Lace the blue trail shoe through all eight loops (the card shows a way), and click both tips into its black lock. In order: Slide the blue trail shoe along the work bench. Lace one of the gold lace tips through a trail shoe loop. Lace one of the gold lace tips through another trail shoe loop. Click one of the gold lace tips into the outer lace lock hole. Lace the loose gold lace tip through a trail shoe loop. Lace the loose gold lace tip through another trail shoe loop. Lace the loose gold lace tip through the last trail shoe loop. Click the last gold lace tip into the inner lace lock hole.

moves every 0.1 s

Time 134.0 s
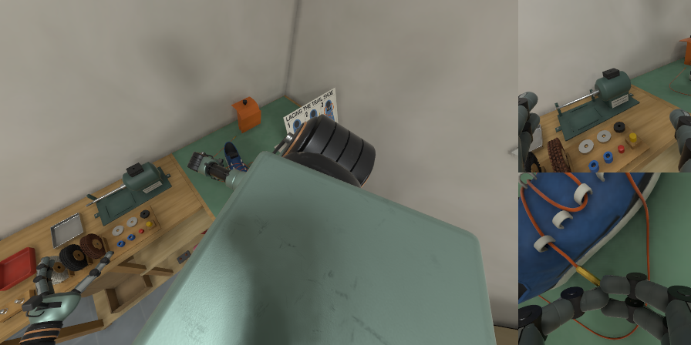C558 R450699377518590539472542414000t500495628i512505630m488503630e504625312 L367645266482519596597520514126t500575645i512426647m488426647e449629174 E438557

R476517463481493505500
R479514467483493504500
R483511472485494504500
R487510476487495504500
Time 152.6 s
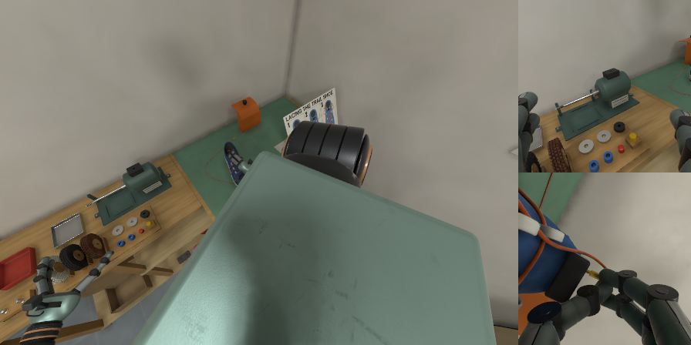C558 R468677393435494576458420458000t500499642i512503645m488499645e547626308 L367646266482519596597520515126t500575645i512426647m488426647e448629174 E438557

R502508499
hold
hold
R503510498
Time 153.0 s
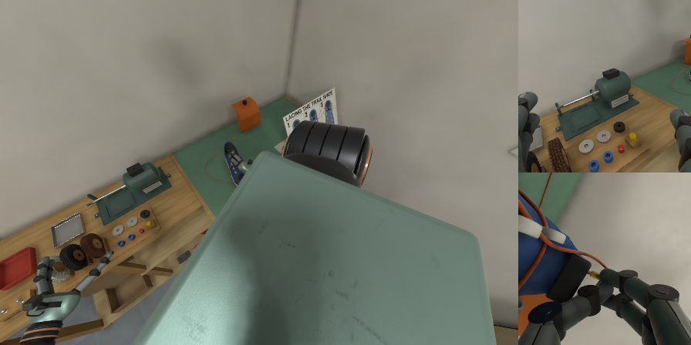C558 R468677393435493576459419457000t500500642i512503645m488499644e546626309 L366646266482519596597520515126t500575645i512426647m488426647e448629175 E438557

R503512498498500498500
R503515497
R504516497497500497500
R504515497
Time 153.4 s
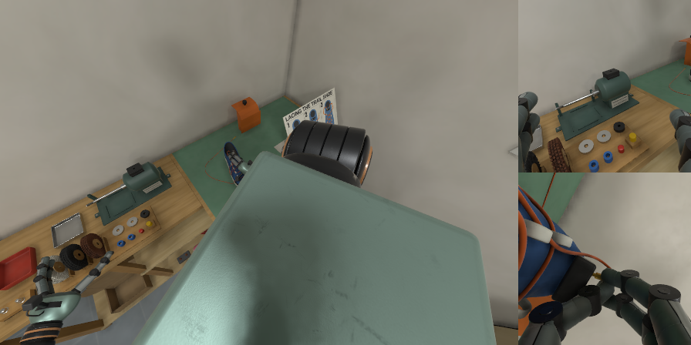C558 R468679393435493576459419457000t500501642i512505646m488499644e544627309 L366645266481519596597520515126t500575645i512426647m488426647e448629175 E438557

hold
hold
hold
hold
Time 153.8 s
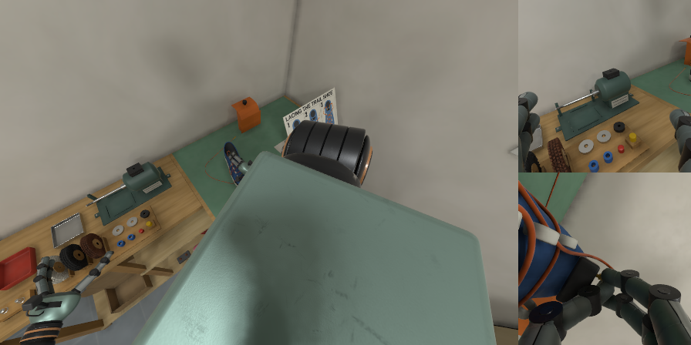C558 R468680393435494576459419458000t500501642i512505646m488499644e544627309 L366645266482519596597520515126t500575645i512426647m488426647e448629175 E438557

hold
R503509498
hold
hold
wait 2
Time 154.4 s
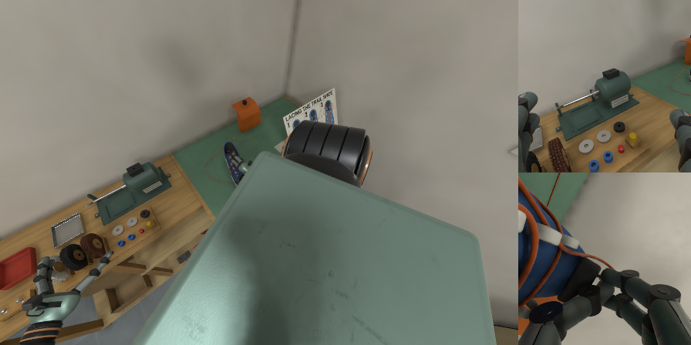C558 R468680393435494576458419458000t500501642i512505646m488499644e544627309 L366645266482519596597520515126t500575645i512426647m488426647e448629175 E438557

R503509498497500501500
R503509498495500504500
R503509498495500505500
R503509499495500506500
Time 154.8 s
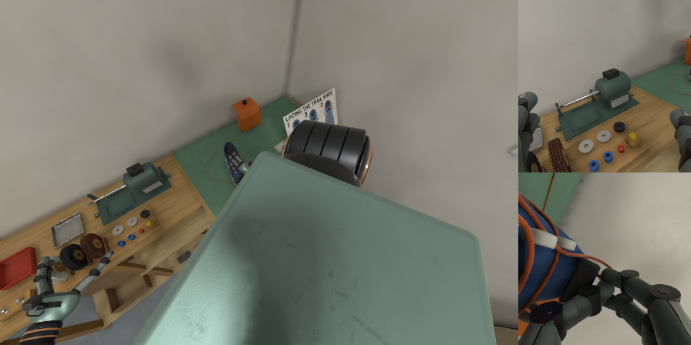C558 R468680393435492576464415460000t500501642i512505646m488499644e543627309 L366645266481519596597520515126t500575645i512426647m488426647e448629175 E438557

R503510499494500506500
R503510499494500506500
hold
hold
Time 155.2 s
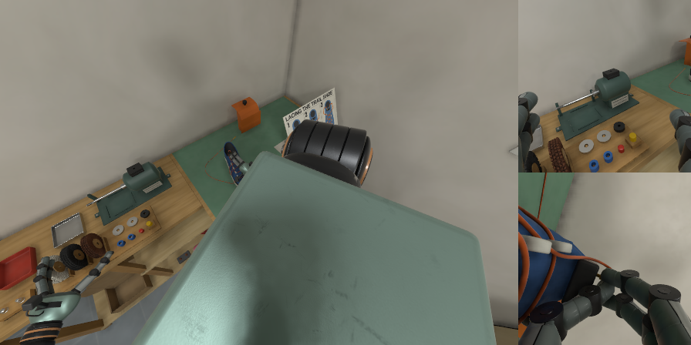C558 R468680393436490576471411464000t500501642i512505646m488499644e541627309 L366645266481519596597520515126t500575645i512426647m488426647e448629175 E438557

hold
R502508499
R502507499
R502506499
R502505499
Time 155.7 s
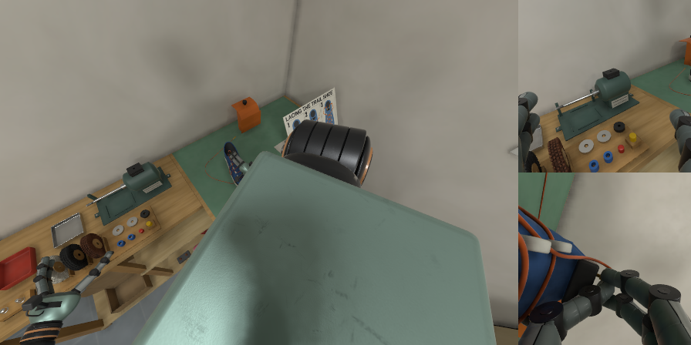C558 R469680393436491577470411465000t500501642i512505646m488499644e542627309 L366645266482519596597520515126t500575645i512426647m488426647e448629175 E438557

R502503499
R502502499
R502500499
R502497499
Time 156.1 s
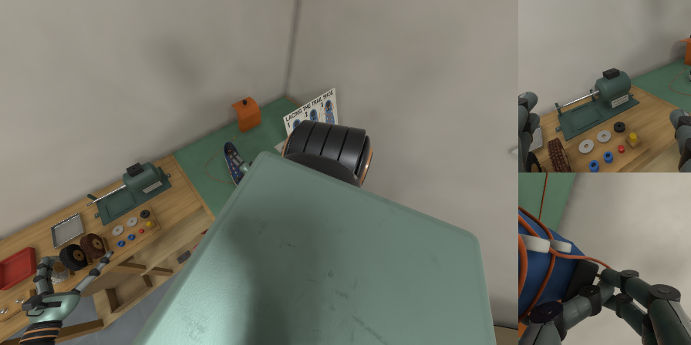C558 R469680392436492577470411465000t500500642i512504646m488499644e544627308 L367645266482519596597520515126t500575645i512426647m488426647e448629174 E438557

R502493499
R502490499
R501491499
hold
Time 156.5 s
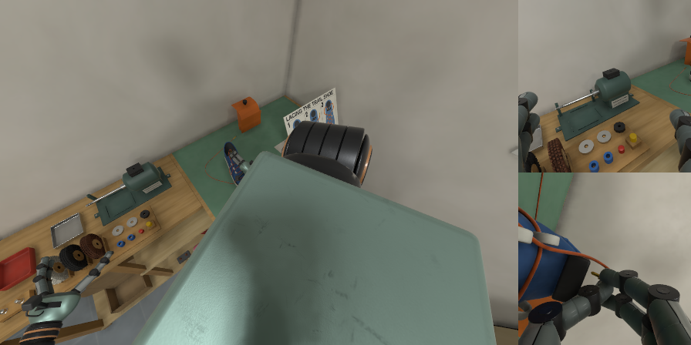C558 R469677392436492577470411466000t500500642i512503645m488499644e547626307 L367645266482519596597520514126t500575645i512426647m488426647e449629174 E438557

hold
R500499500
hold
hold
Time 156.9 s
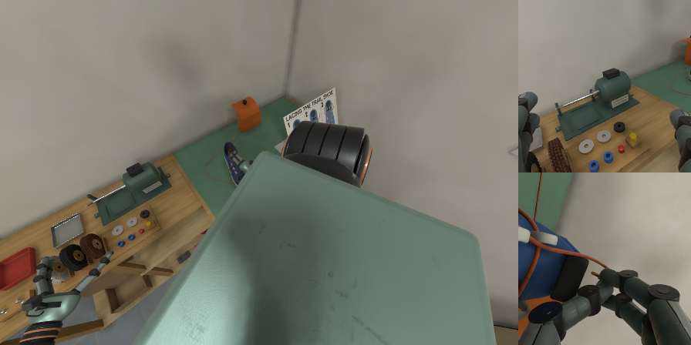C558 R469677392436492576470411466000t500500642i512503645m488499644e547626307 L367645266482519596597520514126t500575645i512426647m488426647e449629174 E438557

R504493496495500496500
R507486491490500491500
R506476491490500491500
R503469496494501495500
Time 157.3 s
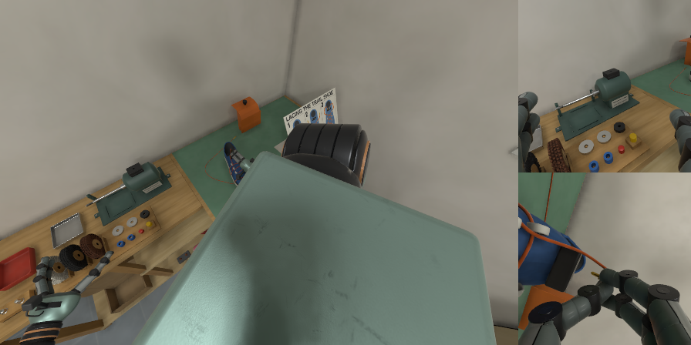C558 R471673390436506577462411475000t500500642i512503645m488499644e559621307 L367645266482519596597520514126t500575645i512426647m488426647e449629174 E438557

R502468503496503495500
R502473507495505494500
R501481504493504491500
R500489498491502489500
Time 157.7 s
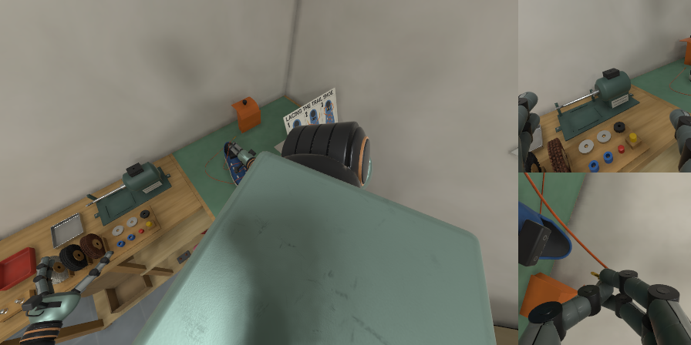C558 R471662392441517579453413484000t500500642i512503645m488499644e568614312 L367646266482519596597520514126t500575645i512426647m488426647e448629174 E438557

R498497490489499488500
R496503484487496487500
R495507480485494488500
R495509478485493490500
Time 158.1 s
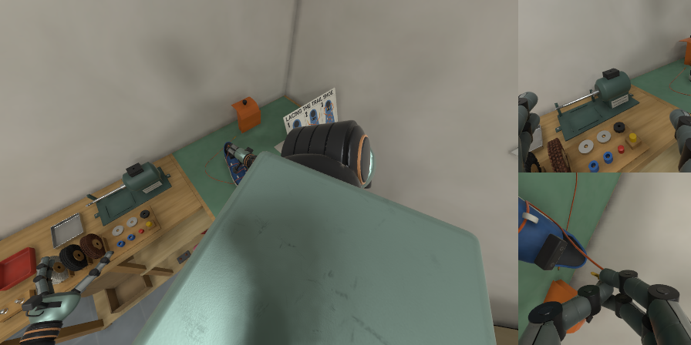C558 R470663386442540571439421496000t500500642i512503645m488499644e572608319 L367645266482519596597520514126t500575645i512426647m488426647e448629174 E438557

R497511480485496494500
R501511485486500497500
R504512494487510499500
R506515502486520499500
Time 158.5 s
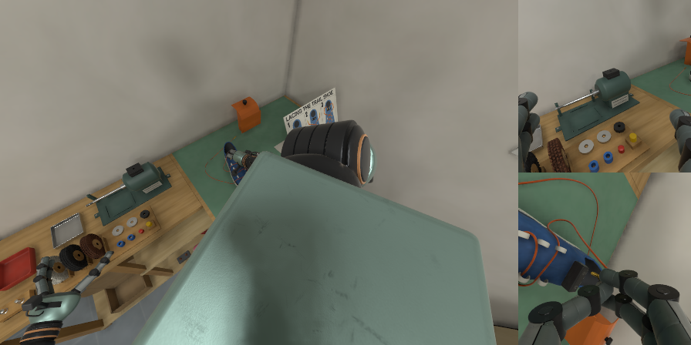C558 R469669380446557562435425512000t500500642i512503645m488499644e572608320 L367645266482519596597520514126t500575645i512426647m488426647e448629174 E438557

R504518502484528498500
R499520496481533497500
R488520482477534496500
R475517468474531496500
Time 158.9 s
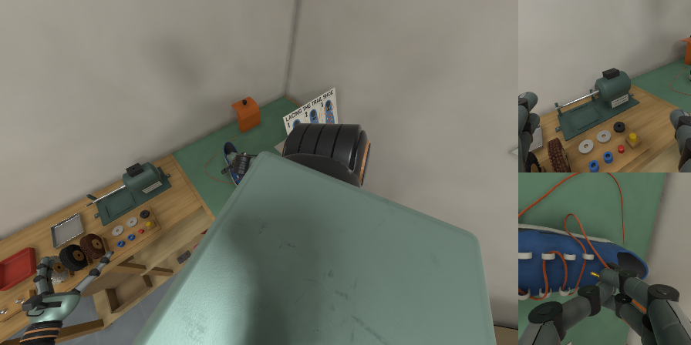C558 R469677379475575562448436557000t500500642i512503645m488499644e556621312 L366645266481519596597520515126t500575645i512426647m488426647e448629174 E438557

R461510458473524497500
R450503456474517500500
R446501463478512503500
R447505472481511506500
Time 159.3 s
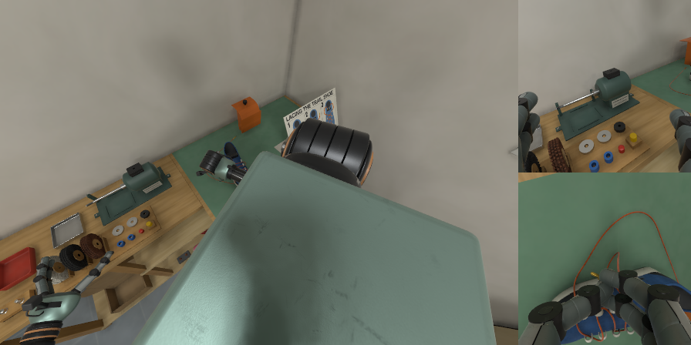C558 R451681362489592537467462587000t500500642i512503645m488499644e529630304 L367646266481519596597520515126t500575645i512426647m488426647e449629174 E438557

R454520476481515505500
R466537475479520501500
R480547472479522497500
R492547472482521494500
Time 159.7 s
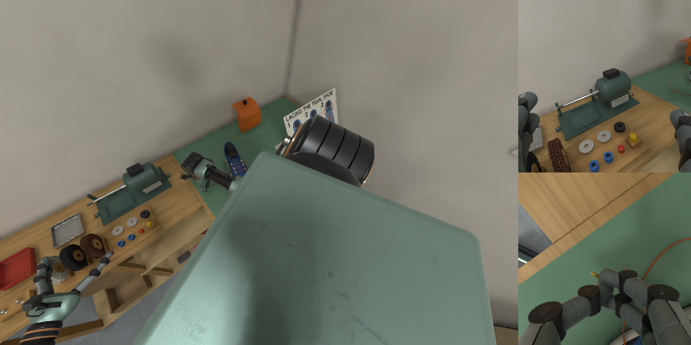C558 R436694351493599512493488599000t500500642i512503645m488499644e508628305 L367646266481519596597520515126t500575645i512426647m488426647e449629174 E438557

R501539479487515494500
R506529488493507495500
R507520497
R504514503500500501500
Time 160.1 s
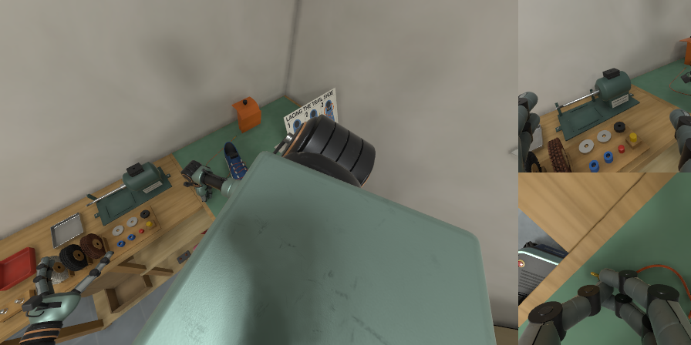C558 R437708345501600499506501600000t500500642i512503645m488499644e502626306 L367645266481519596597520515126t500575645i512426647m488426647e449629174 E438557

R502508505501500502500
hold
hold
hold
hold
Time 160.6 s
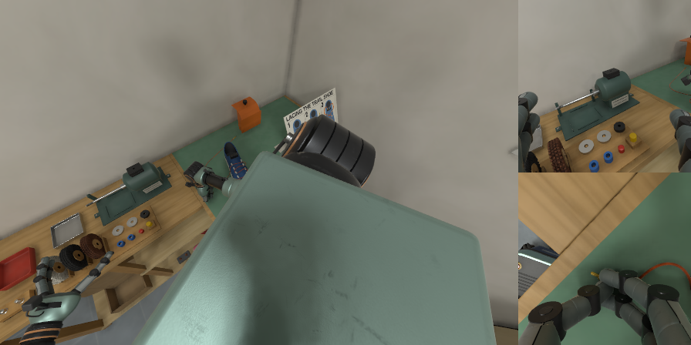C558 R437710346500600500506500600000t500500642i512503645m488499644e502626307 L367646266482519596597520514126t500575645i512426647m488426647e449629174 E438557

Rt500518487i500483490m500487491
Rt500503497i500496497m500500498
Rt500488502i500509501m500513502
Rt500485503i500512501m500515502
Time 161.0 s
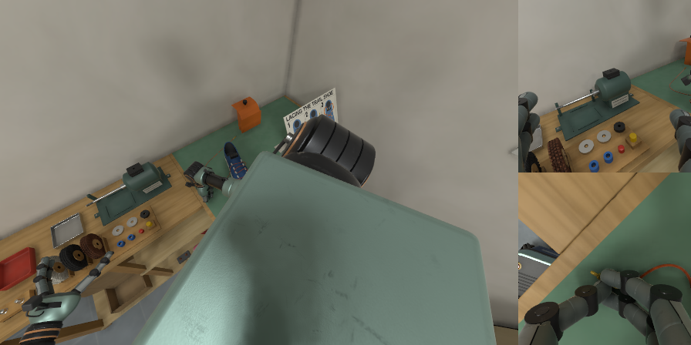C558 R437710346500600500506500600000t500496642i512506645m488504644e502626307 L367646266482519596597520514126t500575645i512426647m488426647e449629174 E438557

Ri500513502
Ri500508501
Ri500503501m500503501
Ri500499500
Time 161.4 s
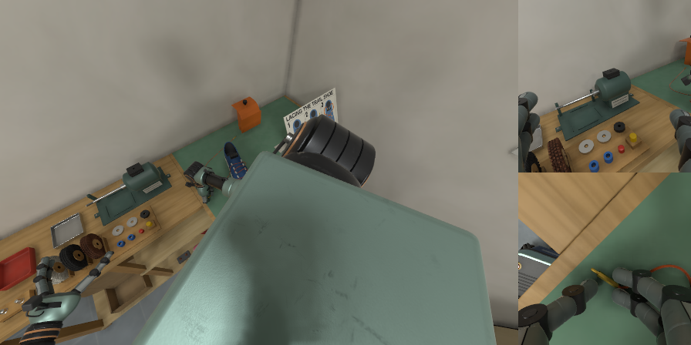C558 R437710346500600500506500600014t500485645i512516647m488514646e502626307 L367646266482519596597520514126t500575645i512426647m488426647e449629174 E438557

Ri500499500
hold
R501496500
R501490500
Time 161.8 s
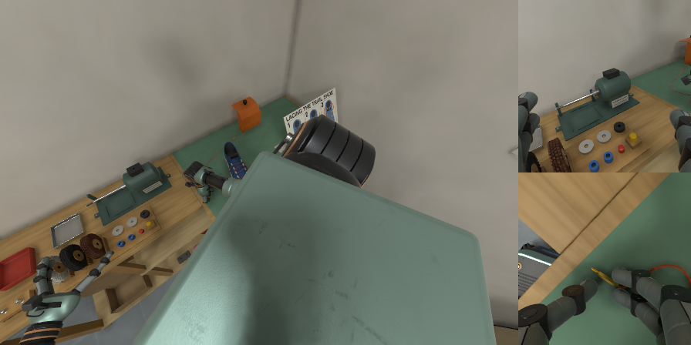C558 R437709346500600500506500600014t500484645i512515647m488515647e502626307 L367646266482519596597520514126t500575645i512426647m488426647e449629174 E438557

R504478504
R508468509
R509472509
R505486504
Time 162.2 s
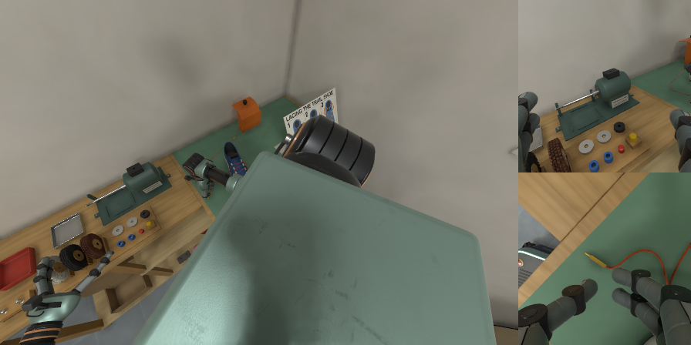C558 R439699349499600500506500600014t500484645i512515647m488515647e506627308 L367645266482519596597520514126t500575645i512426647m488426647e449629174 E438557

hold
hold
hold
hold
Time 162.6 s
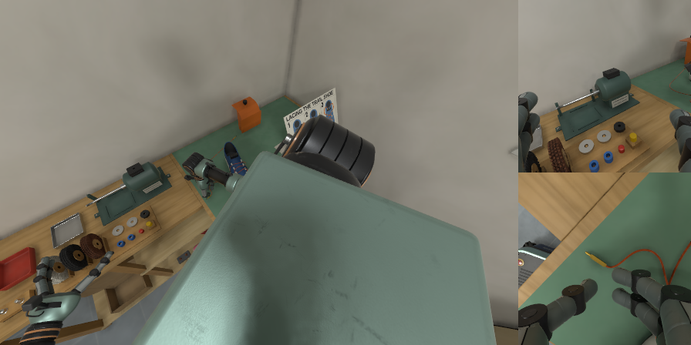C558 R439699349500600500506500600014t500484645i512515647m488515647e507627308 L367646266482519596597520514126t500575645i512426647m488426647e449629174 E438557

R500518498500503500500
R499534497500505499500
R500532497
R499516499
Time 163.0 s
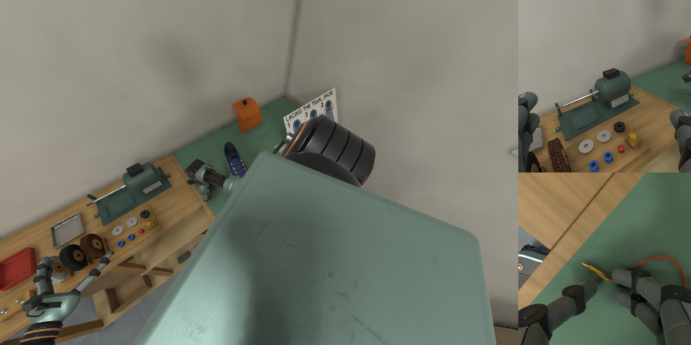C558 R438710348501600500511500599014t500484645i512515647m488515647e502626308 L367646266481519596597520515126t500575645i512426647m488426647e449629174 E438557

R501506500
R501501499500500501500
hold
hold
Rt500503500i500496500m500496500
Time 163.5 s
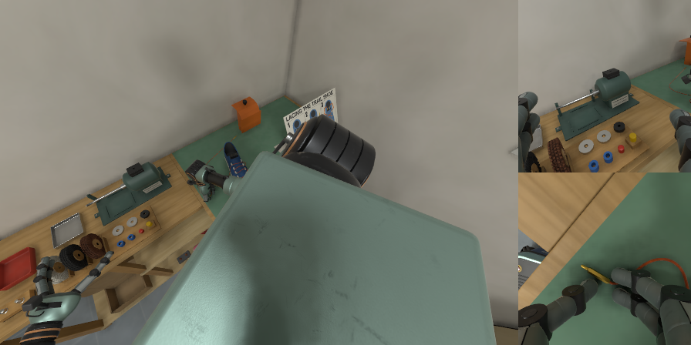C558 R438710349500600500511500599013t500485645i512515646m488515647e502625309 L367646266482519596597520515126t500575645i512426647m488426647e449629174 E438557

Rt500504500m500495500
Ri500495500
Rt500504500i500495500m500495500
Rt500504500i500495500m500495500
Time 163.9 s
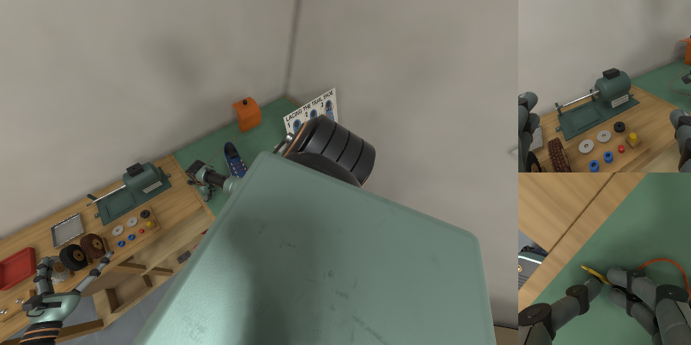C558 R438710349500600500511500599005t500488645i512510646m488510646e502625309 L367646266482519596597520515126t500575645i512426647m488426647e449629174 E438557

Rt500504500i500495500m500495500
Rt500504500i500495500m500496500
Rt500504500m500497500
Rt500507497i500495498m500495498
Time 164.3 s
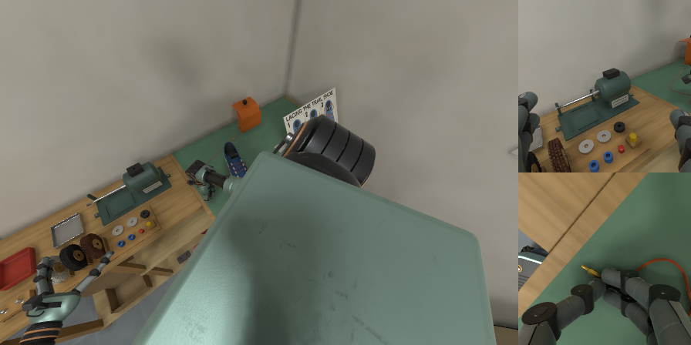C558 R438710349500600500511500599000t500493645i512505646m488505646e502625309 L367646266482519596597520515126t500575645i512426647m488426647e449629174 E438557

R502501500t500514493i500489495m500489495
hold
Rm500490496
Rt500511494i500491495m500490495
Rt500512494i500490495m500490495
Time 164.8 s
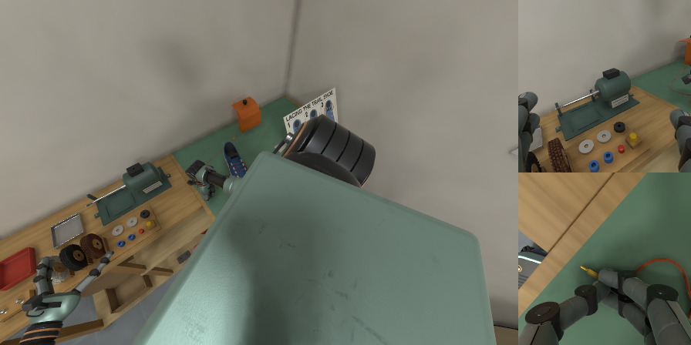C558 R438710349500600500511500599000t500497643i512502645m488502645e502625309 L367645266482519596597520515126t500575645i512426647m488426647e449629174 E438557

Rt500513493i500489495m500489495
R502498499
R502487500t500514492i500488494m500488494
R501475500t500515492
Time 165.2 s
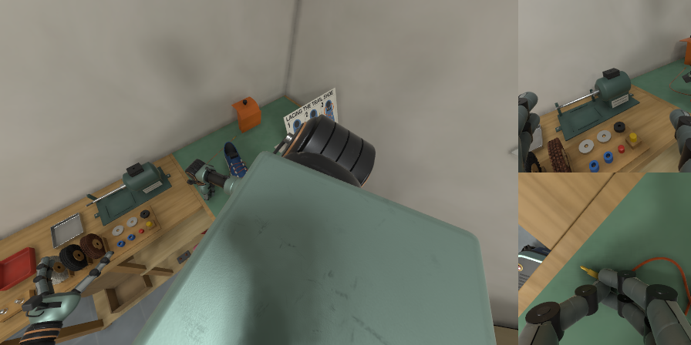C558 R438707348500600500511500599000t500497643i512502646m488502645e503626308 L367646266482519596597520514126t500575645i512426647m488426647e449629174 E438557

R500479500t500515491i500487493m500487493
R501490499t500516491
hold
hold
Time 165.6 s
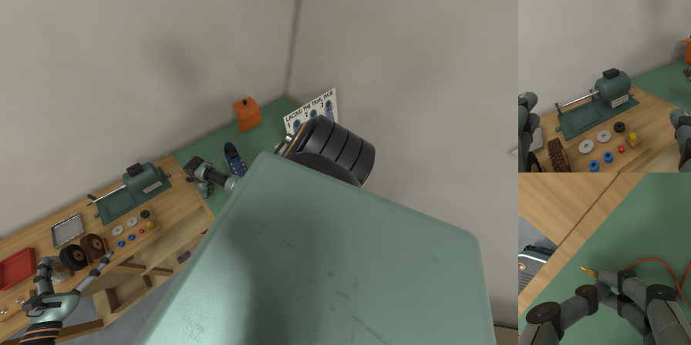C558 R438704348500600500511500599000t500497643i512502646m488501645e504626308 L367646266482519596597520514126t500575645i512426647m488426647e449629174 E438557

hold
hold
R503477510509490502500
R506456520518480504500
